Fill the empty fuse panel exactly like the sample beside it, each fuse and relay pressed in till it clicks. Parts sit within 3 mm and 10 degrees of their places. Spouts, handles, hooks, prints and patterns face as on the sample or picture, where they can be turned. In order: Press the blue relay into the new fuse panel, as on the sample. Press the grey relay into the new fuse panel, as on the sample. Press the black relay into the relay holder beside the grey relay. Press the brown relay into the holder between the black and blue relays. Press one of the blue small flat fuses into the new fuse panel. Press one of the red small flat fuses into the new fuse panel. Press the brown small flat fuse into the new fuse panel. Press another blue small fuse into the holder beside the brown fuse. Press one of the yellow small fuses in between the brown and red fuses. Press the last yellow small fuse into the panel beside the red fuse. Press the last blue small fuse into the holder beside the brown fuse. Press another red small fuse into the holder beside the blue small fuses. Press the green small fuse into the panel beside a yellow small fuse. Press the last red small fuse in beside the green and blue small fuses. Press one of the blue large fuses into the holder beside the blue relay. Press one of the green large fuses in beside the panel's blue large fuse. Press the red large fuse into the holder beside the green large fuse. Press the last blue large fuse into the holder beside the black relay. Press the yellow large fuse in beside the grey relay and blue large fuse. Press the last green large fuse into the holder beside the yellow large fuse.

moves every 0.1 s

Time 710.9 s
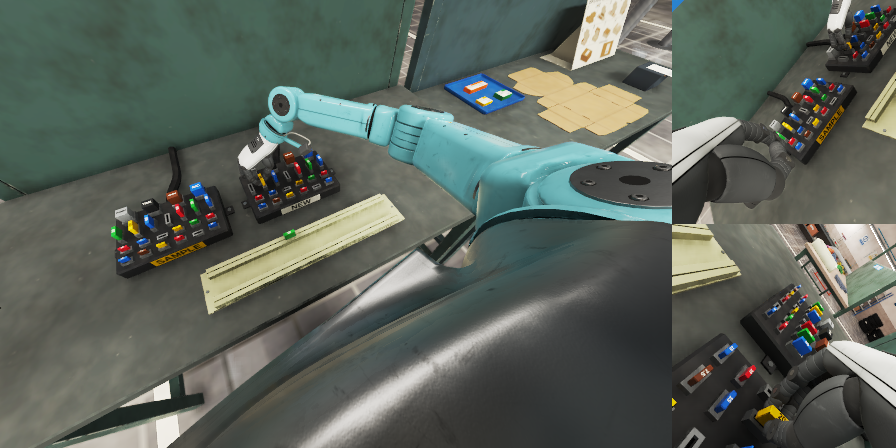C557 R447616361488598515412497453003t515537623i525555625m507556624e537565339 L393574247500600500522500402000t533422595i529390621m506460564e391534152

R503517499t504529486i496485493m499486493
R503517500
R503516500
hold
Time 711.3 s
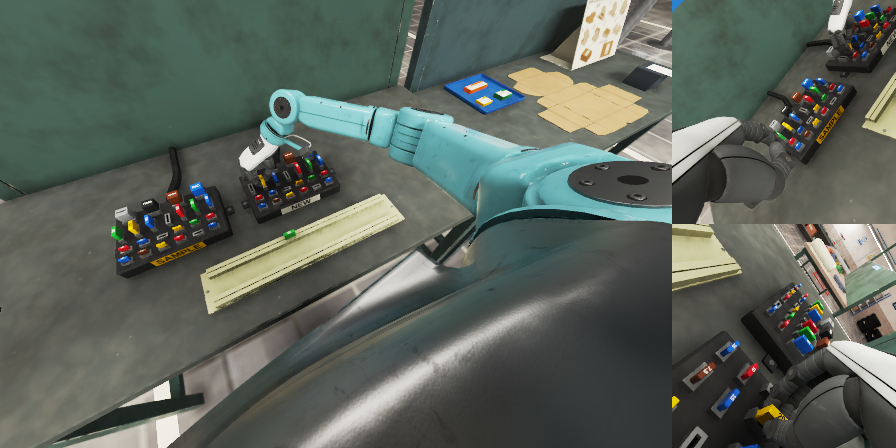C557 R447617361487598515412496453003t516537623i526554625m509555624e537566339 L393574247500600500522500402000t533422595i529390621m506460564e391534152

R503514499
R503513499t503523491i496489496m496489495
R503508499t501508498i498496499m498497499
R503504499t500499500i500501500m501500500
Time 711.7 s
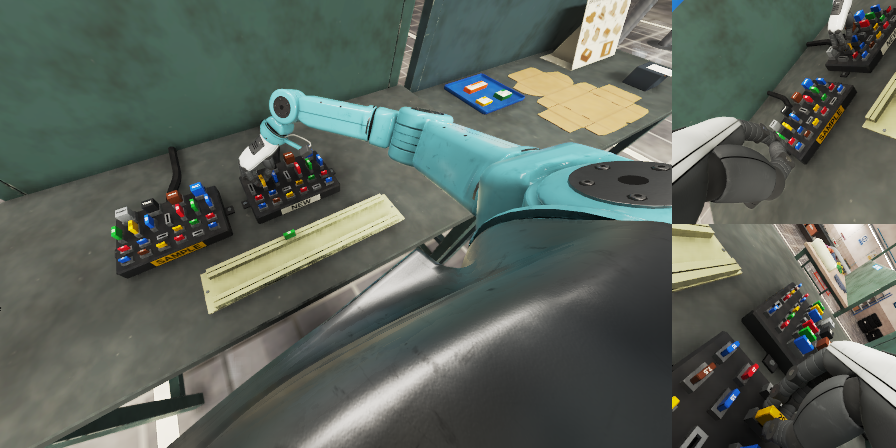C557 R448617361488598515412496453004t515536624i526555625m508556624e537566338 L393574247500600500522500402000t533422595i529390621m506460564e391534152

R503502499t500499500m502501500
R503499499t500498499i501502499m501501499
R502492499m500502499
R502484498500501499500t500495500i500506500m500505500e504490505
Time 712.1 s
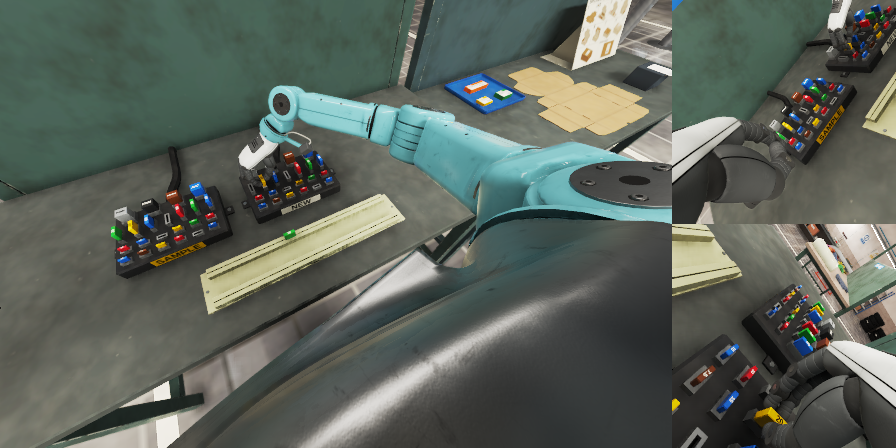C557 R448614360489598515412497453009t515534623i527558624m510559624e538565338 L393574247500600500522500402000t533422595i529390621m506460564e391534152

R504483494500508499500t500496501i499507500m499506500e514490505
R507489489500515500500i498505501m498504501e522494504
R509496485500518501500i498502501m498502501
R510499483499519500500m498500501
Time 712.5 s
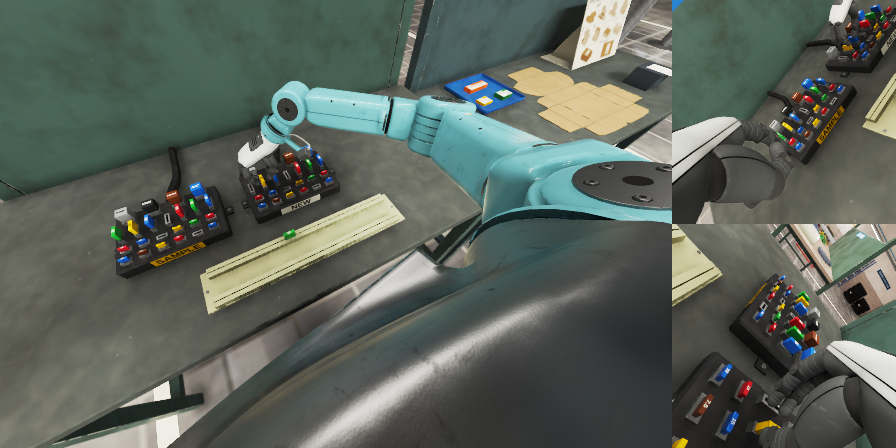C557 R451610355493598517404498473019t515530624i525564626m508564625e546562340 L393574247500600500522500402000t533422595i529390621m506460564e391534152

R510501482499519500500
R509502483499519500500
R510503483499520500500
R510503483500520500500
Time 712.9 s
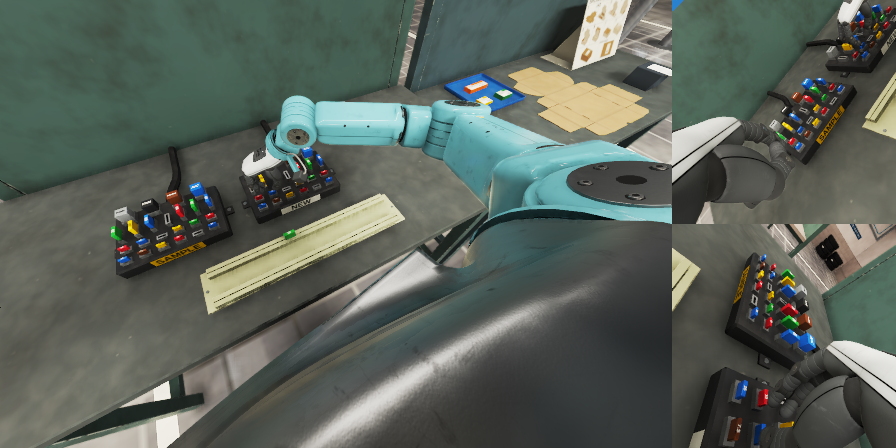C557 R456611348498598518400498502018t515530624i524564626m507563625e553563340 L393574247500600500522500402000t533422595i529390621m506460564e391534152

R509503483500519500500
R509504484500519500500
R510504484500520500500
R510503484500520500500
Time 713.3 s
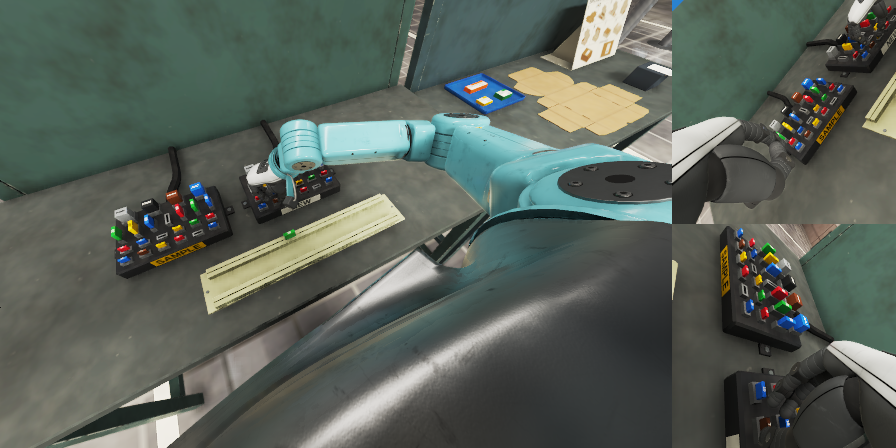C557 R460613342502598518404497527018t515530624i524564626m507563625e554568338 L393574247500600500522500402000t533422595i529390621m506460564e391534152

R510504483499520500500
R509505483499519500500
R509505484500519500500
R510504484500519500500
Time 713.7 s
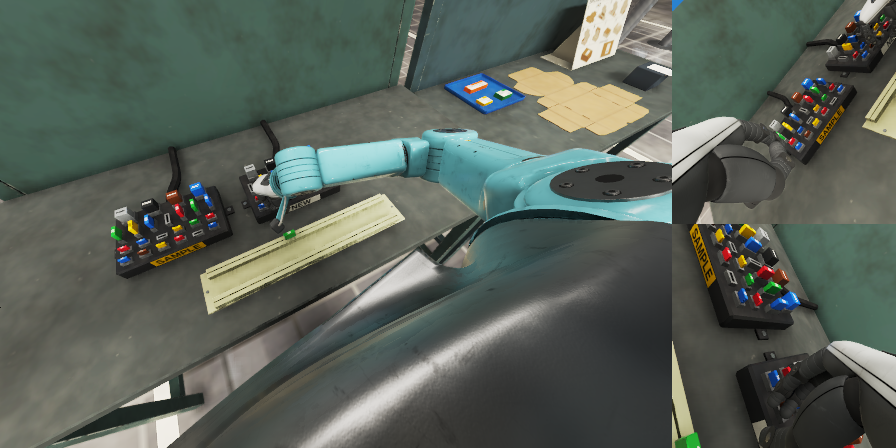C557 R465614334507598516418497557018t515530624i524564626m507563625e552573335 L393574247500600500522500402000t533422595i529390621m506460564e391534152

R510505483500519500500
R509505483500519499500e485511493
R509505484500519499500e484511493
R509504484500519500500
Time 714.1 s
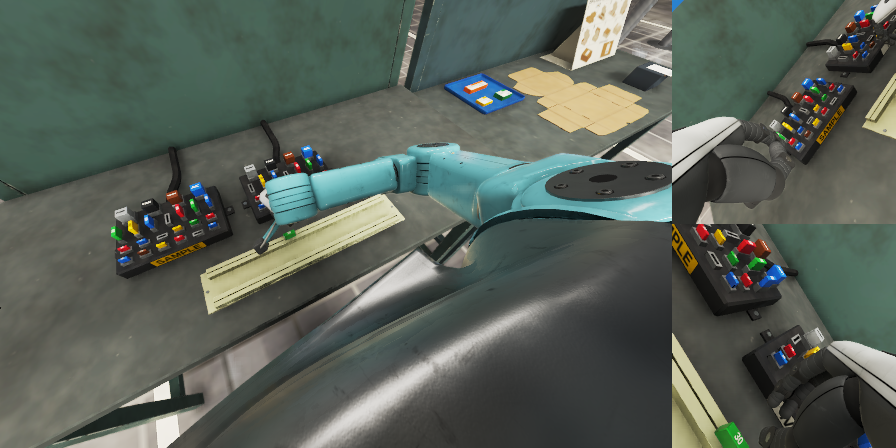C557 R469616327512598513437497578018t515530624i524564626m507563625e547579332 L393574247500600500522500402000t533422595i529390621m506460564e391534152

R509505485500517500500
R508504488500515499500
R505503493500509499500
hold
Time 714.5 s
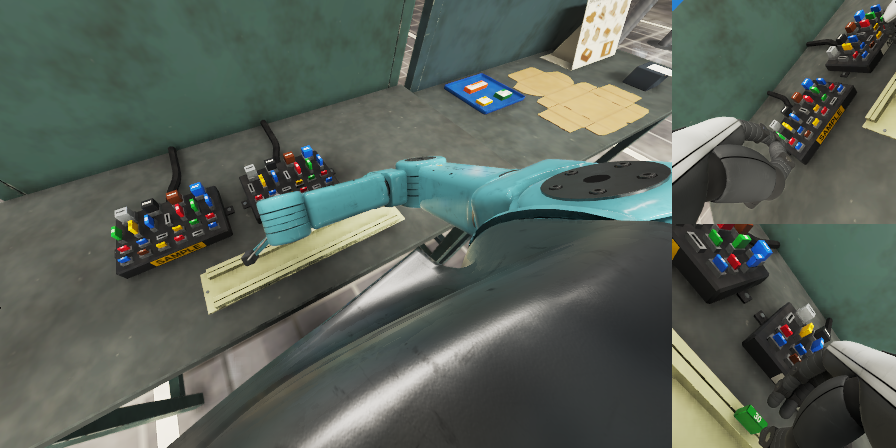C557 R472618322514598511452497588018t515530624i524564626m507563625e542584328 L393574247500600500522500402000t533422595i529390621m506460564e391534152

hold
hold
R496503498
R493507496500499500500
R494510496
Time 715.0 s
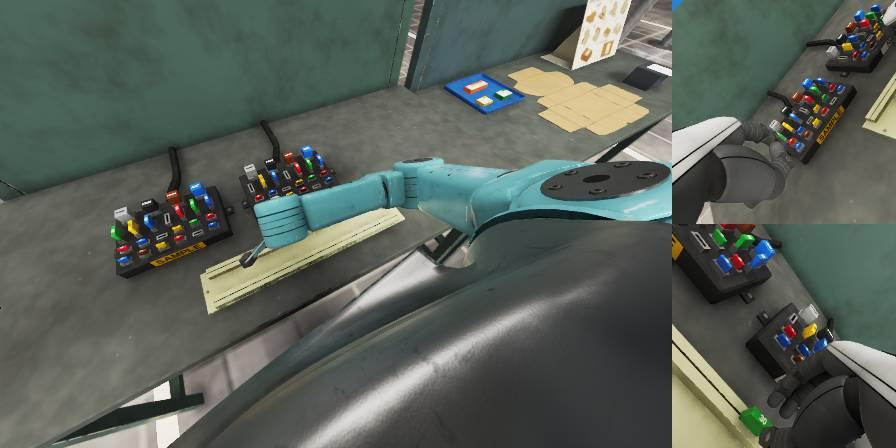C557 R471619322514598511451497587018t515530624i524564626m507563625e541584327 L393574247500600500522500402000t533422595i529390621m506460564e391534152

R497511498t500502500i499496500m500497500
R499510499t500504500i499494500m500495500
R500506500i500494500m500495500
R500503500t500503501i500494500m500495500
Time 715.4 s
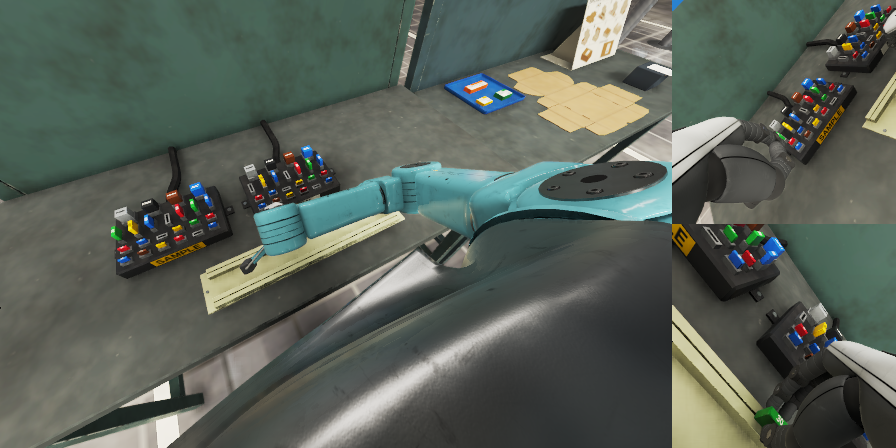C557 R470623321514598511451497587011t515533624i524558626m507559625e541586326 L393574247500600500522500402000t533422595i529390621m506460564e391534152

Rt500503501i500494500m500495500
Rt500504500i500493499m500495500
Rt500502499i500497499m499499499
Rt501509497i499495498m499497498
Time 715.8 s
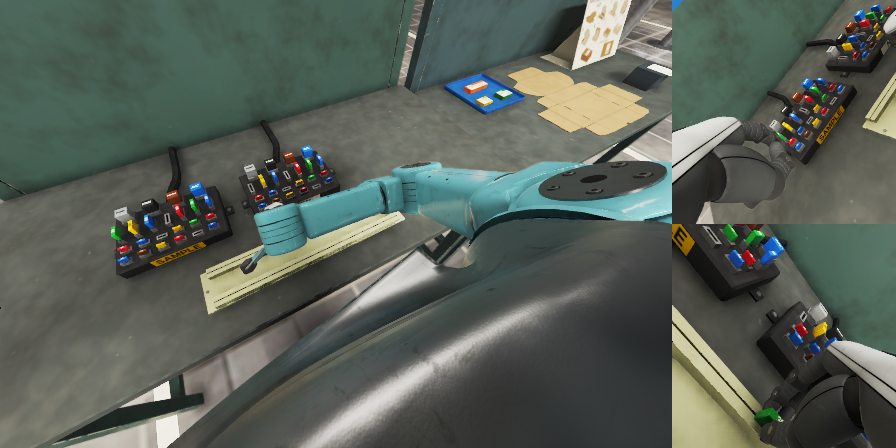C557 R470623321514598511451497587006t515534625i525555626m507555626e541586326 L393574247500600500522500402000t533422595i529390621m506460564e391534152

R500499500t502516494i497492496m499494496
R500492500500499500500t502520493i497490496m499492496
R500484500500497500500
R498481503500492500500e502487510
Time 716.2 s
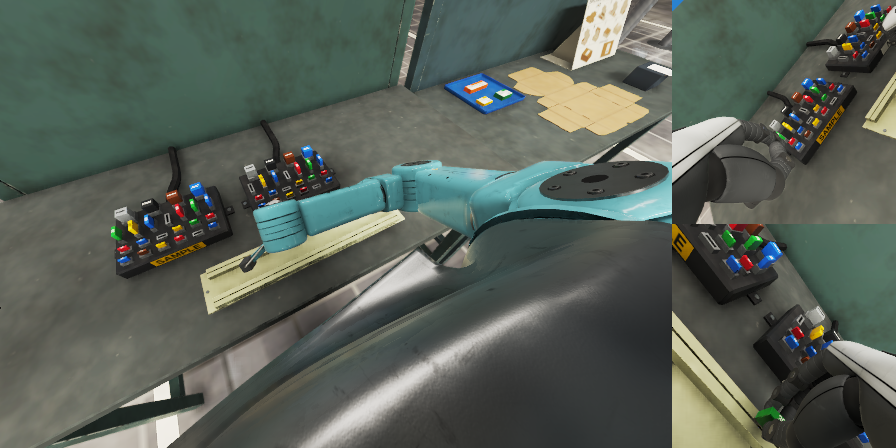C557 R470620321514598511449497586004t515536624i524555626m506555625e541585327 L393574247500600500522500402000t533422595i529390621m506460564e391534152

R494482507500486500500i498489496
R491485510500482500500
R490488513500481500500
R489491514500482501500
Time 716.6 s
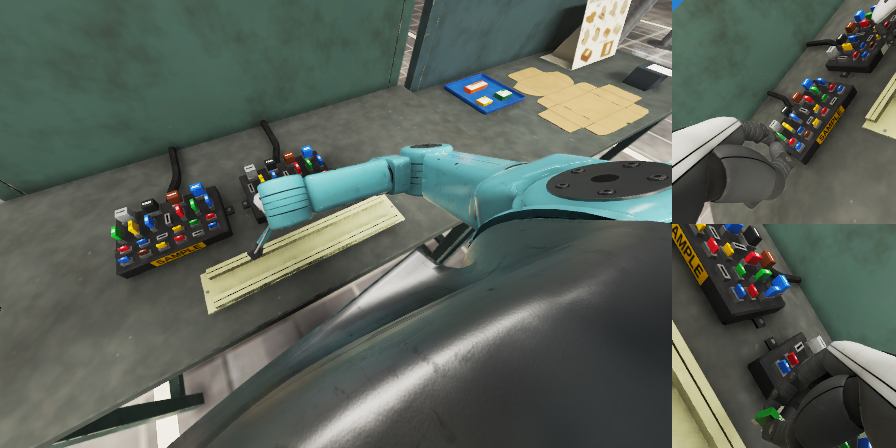C557 R466613325511598514430497571004t515536624i525554626m506555625e544578332 L393574247500600500522500402000t533422595i529390621m506460564e391534152

R488493515500482501500
R487493515500482500500
R487494515500482500500
R487495515500482500500
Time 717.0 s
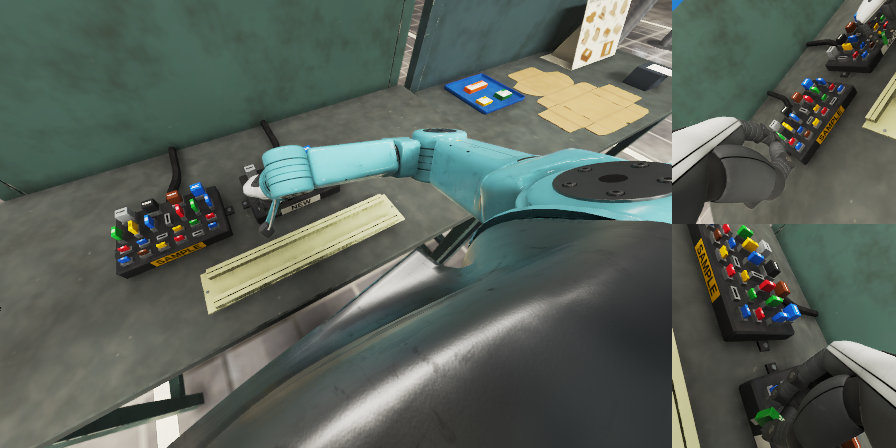C557 R461611332507598517413497550004t515536624i525554626m506555625e548573336 L393574247500600500522500402000t533422595i529390621m506460564e391534152

R488496516500482501500
R488496516500481501500
R488497516500481500500
R487497516500482500500
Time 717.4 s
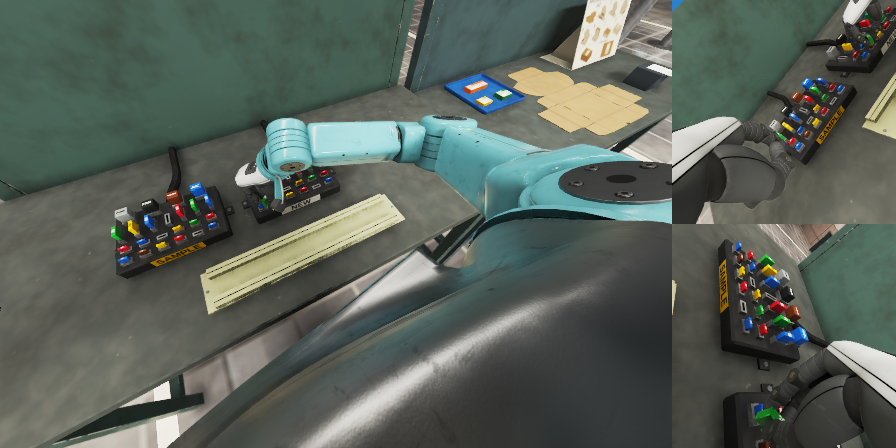C557 R455609338502598518403497524004t515536624i525554626m506555625e549568338 L393574247500600500522500402000t533422595i529390621m506460564e391534152

R487498516499482501500
R487498516500482501500e495488505
R487499516500482500500
R487499516500482500500
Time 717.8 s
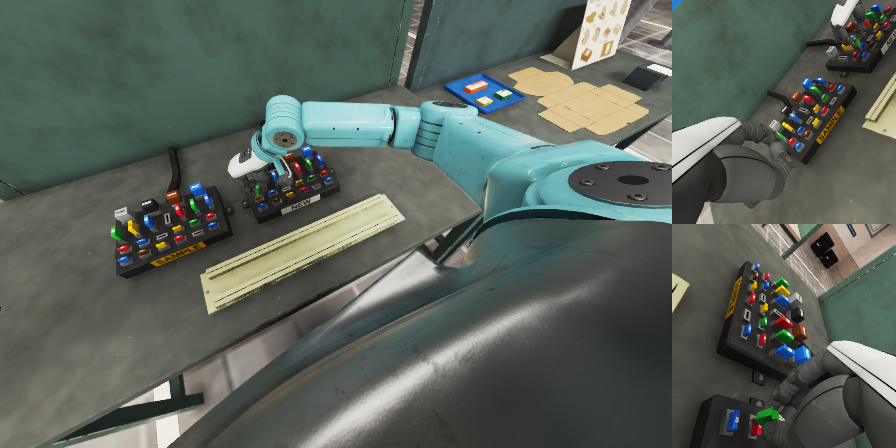C557 R449608345497598517400497498004t515536624i525554626m506555625e547563340 L393574247500600500522500402000t533422595i529390621m506460564e391534152

R487500516500481501500
R487501517500481501500
R487502516500482500500
R488503516501482500500
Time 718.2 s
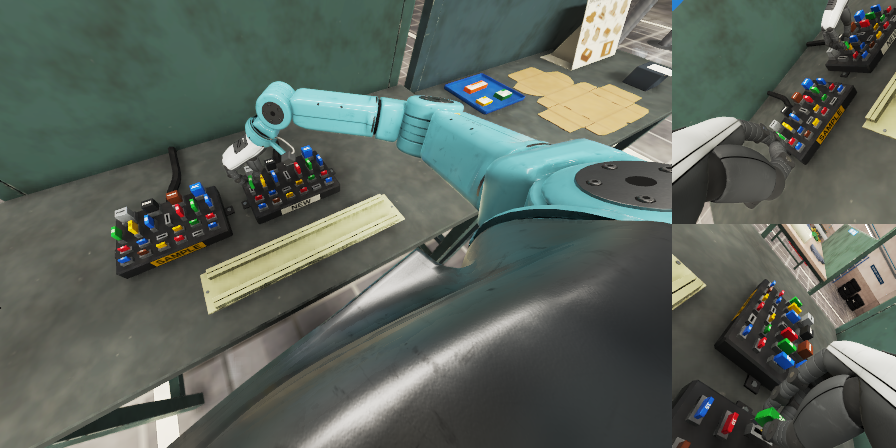C557 R443608352492599515404496471004t515536624i525554626m506555625e539562340 L393574247500600500522500402000t533422595i529390621m506460564e391534152

R489506514501482501500
R492509509500487501500
R496512504500492500500i496489495
R499508501501496500500
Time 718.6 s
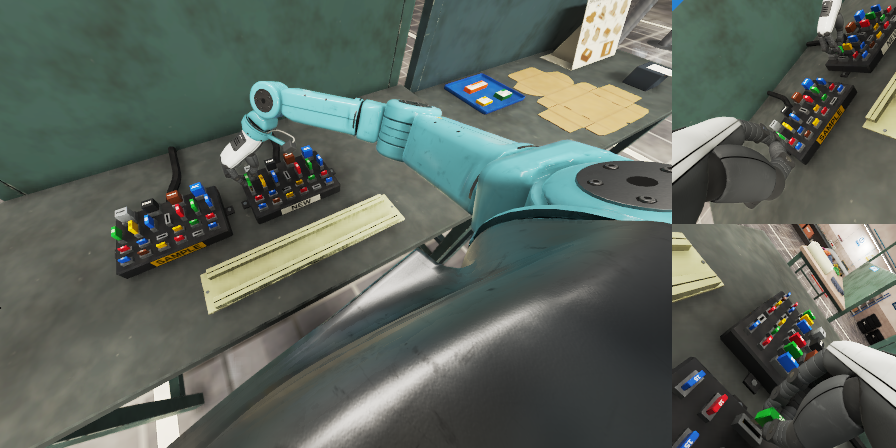C557 R440612356488598513412495452004t515536624i524554626m506555625e531563338 L393574247500600500522500402000t533422595i529390621m506460564e391534152

hold
hold
hold
hold
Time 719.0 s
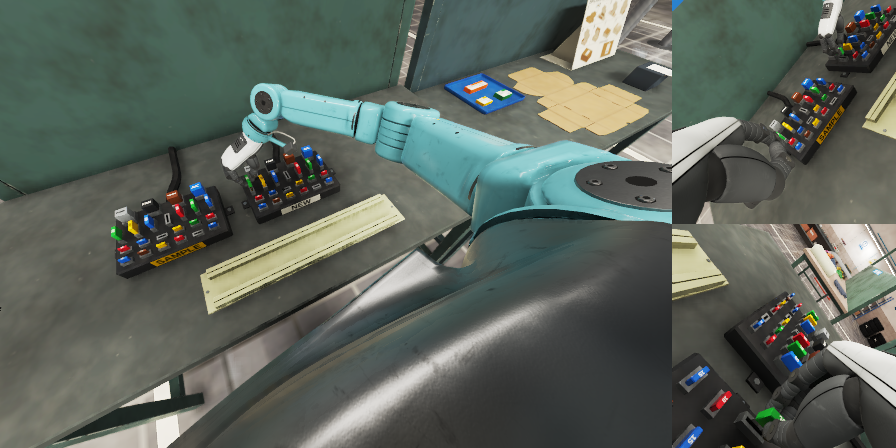C557 R440613356488598513413496451004t514536624i523554626m505555625e531563338 L393574247500600500522500402000t533422595i529390621m506460564e391534152

R500500500500502500500
R501501499
R501502499500502500500
R500503500
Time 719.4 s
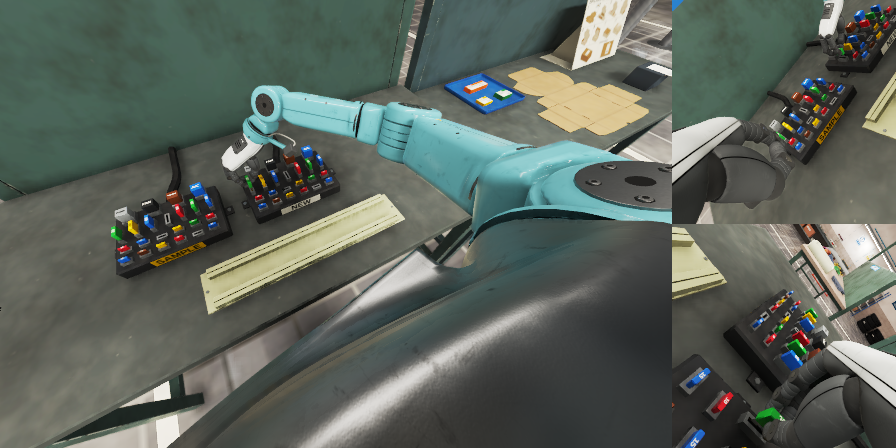C557 R440613356488598514411495454004t514536624i523554626m505555625e532564338 L393574247500600500522500402000t533422595i529390621m506460564e391534152

R500505500
R501507499
hold
R501503500
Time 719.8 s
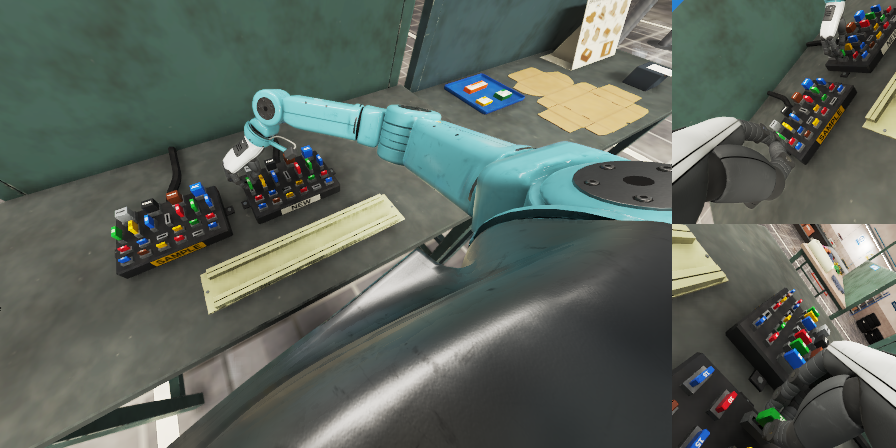C557 R440615356488598514411495454004t514536624i523554626m505555625e532564338 L393574247500600500522500402000t533422595i529390621m506460564e391534152

hold
hold
R501507500t503522491i498487495m500491496
R502512500t505531485i497483492m500486493
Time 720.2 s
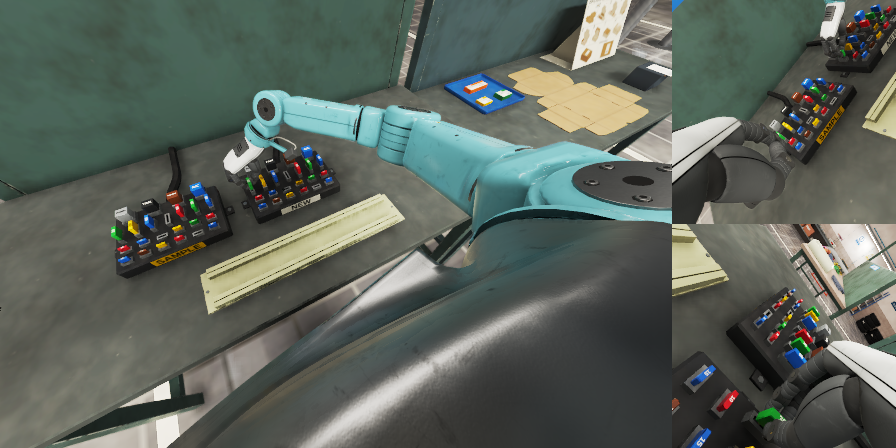C557 R440616356487598514411495454003t514537624i523554626m506555625e532565338 L393574247500600500522500402000t533422595i529390621m506460564e391534152

R503515499t505532485i497482492
R503517500
R503516500t505531485m497487494
Rm497486493
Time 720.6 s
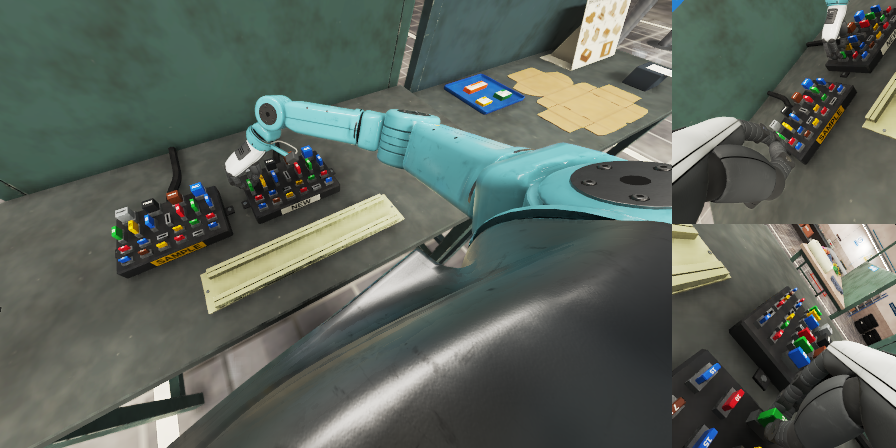C557 R440617356487598514411494454003t513537624i518554625m507555624e532566337 L393574248500600500522500402000t533422595i529390621m506460564e391535152

hold
hold
R503508500t503517494i502491497m498493497
R503504500t500501500i500501500m499500500
R503502500t500499500i499501500m500501500
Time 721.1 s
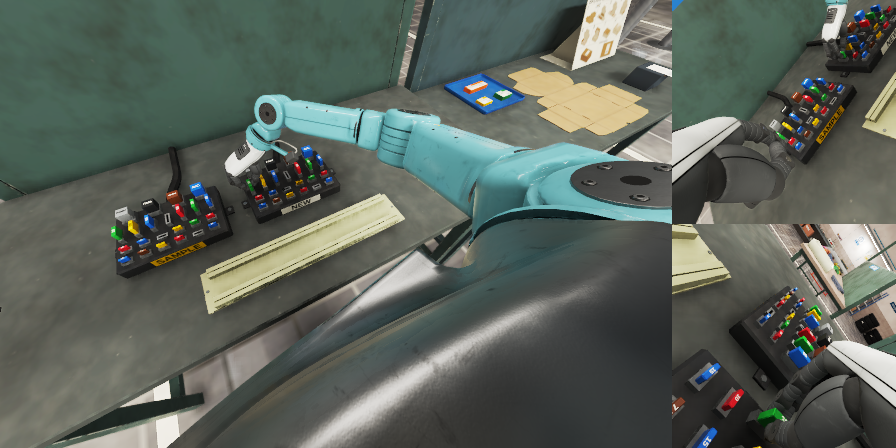C557 R440617356487598514411495454004t512536624i520555626m508556625e532566337 L393574247500600500522500402000t533422595i529390621m506460564e391534152

R503499500t500498500i498501500m500501500
R502492501t500498500i499501500m500501500
R504484501t501498500i499502499m500502499e505489506
R512480504500504500500t502495500i501506499m500505499
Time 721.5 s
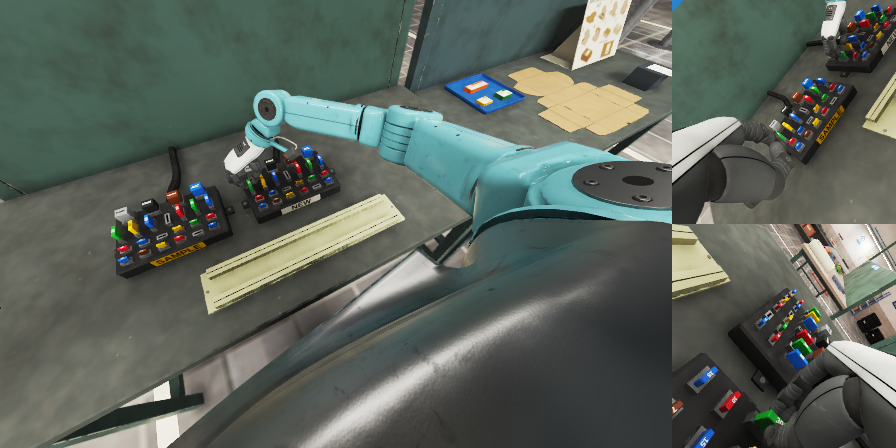C557 R441614356488598514411496454010t512534624i518558626m507559625e533564338 L393574247500600500522500402000t533422595i529390621m506460564e391534152

R524481507499508499500t502496500i503505499
R537484510497511498500t502497500m499503500
R546486512497514498500t501497500i502504500m499502500
R550489512497515498500t501493500i503509500m499507500
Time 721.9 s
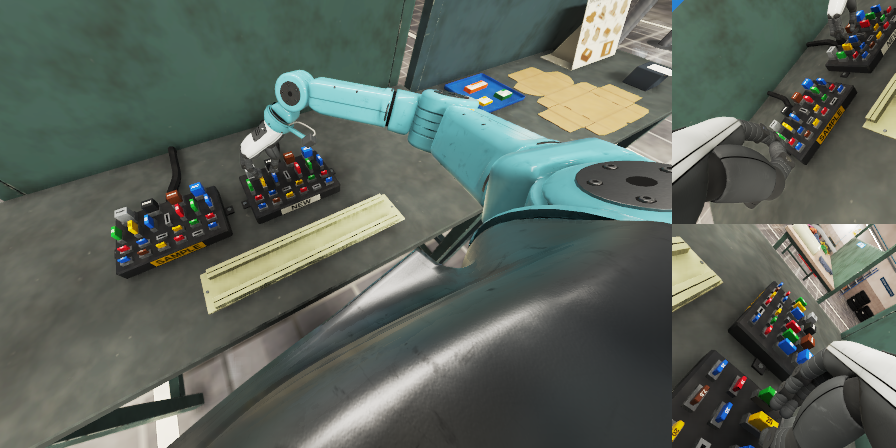C557 R456606360492599513405497469019t515530624i521563625m507564625e549560341 L393574247500600500522500402000t533422595i529390621m506460564e391534152

R551489513496515498500t501488500i502513500m500513500
R551490513496515498500t500484500i502516500m500516500
R551492513496515498500t500482500i501517500m500517500
R551492513496515499500t500486500i500514500m500514500
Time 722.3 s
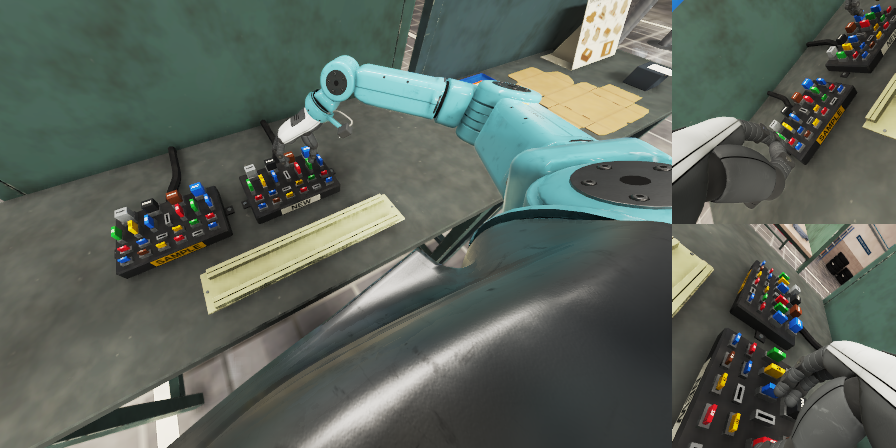C557 R475602365497599509401498488048t515516624i523578625m506578625e569556339 L393574247500600500522500402000t533422595i529390621m506460564e391534152

R551492513496515499500t500491500i500508500e542483488
R551491514496515499500
R550492514496515499500
R547494513497513500500
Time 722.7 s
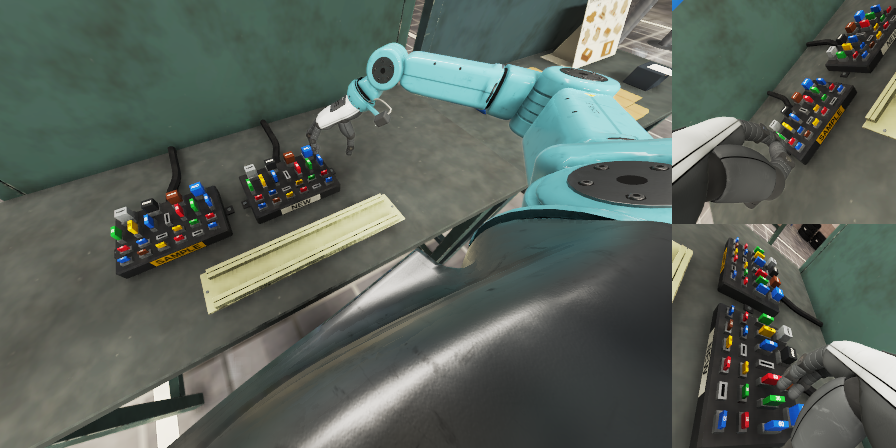C557 R500598371500600504401499514070t515504624i524589625m507590625e587549333 L393574247500600500522500402000t533422595i529390621m506460564e391534152

R542495511497512500500
R531496508497509499500
R520497505498506499500
R509499503
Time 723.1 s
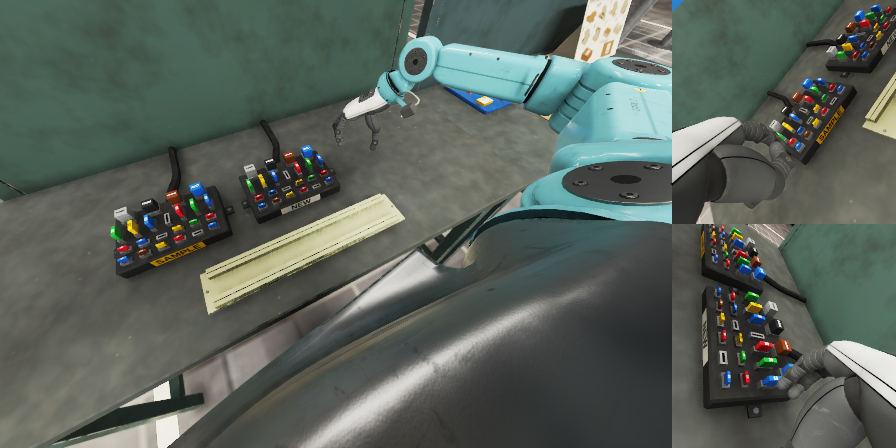C557 R514596375500600500404500528071t515504624i524589625m507590625e595544328 L393574247500600500522500402000t533422595i529390621m506460564e391534152

hold
R500500500
hold
hold
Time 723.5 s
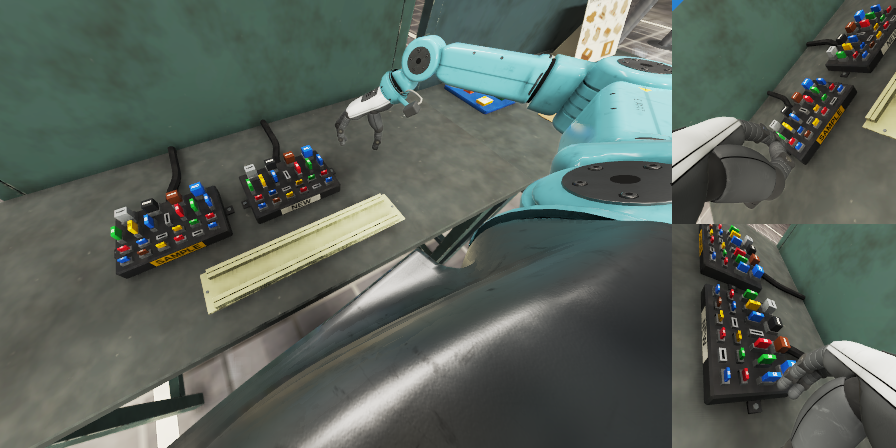C557 R515596375500600500404500528071t515504624i524589625m507590625e596544328 L393574247500600500522500402000t533422595i529390621m506460564e391534152

hold
hold
hold
hold
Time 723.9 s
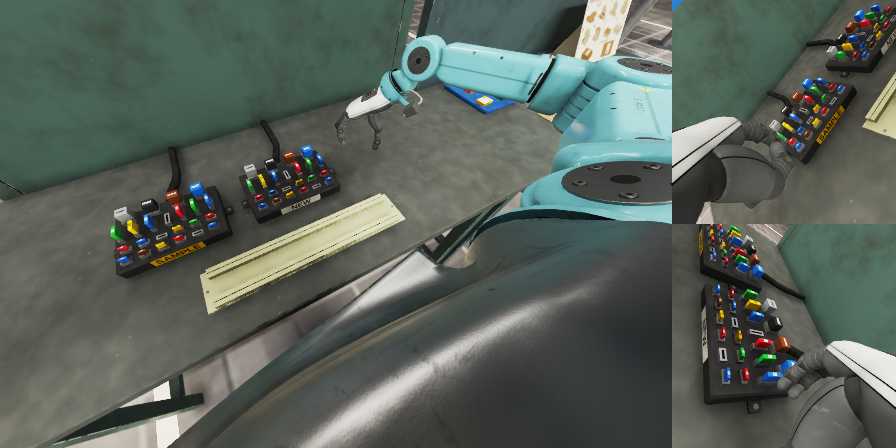C557 R515596375500600500404500528071t515504624i524589625m507590625e596544328 L393574247500600500522500402000t533422595i529390621m506460564e391534152

done
